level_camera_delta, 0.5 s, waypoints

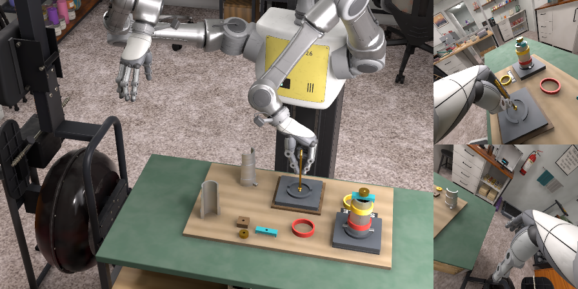R -227 908 1576, 0 100 0, -40 0 -92, 104, tips 9 -10 133, 25 112 135, 7 113 135, -11 113 131. L 220 1065 1383, 2 98 -22, -97 7 23, 0, tips 17 -43 134, 17 -60 135, 7 -48 71, -11 -46 63. Base. Camera 2029, -1 58 82, 100 1 0

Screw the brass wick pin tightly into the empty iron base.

R500500500500500500500t500500500i500500500 L501496499t499497499i501503499m500500501r500501501 B500500500
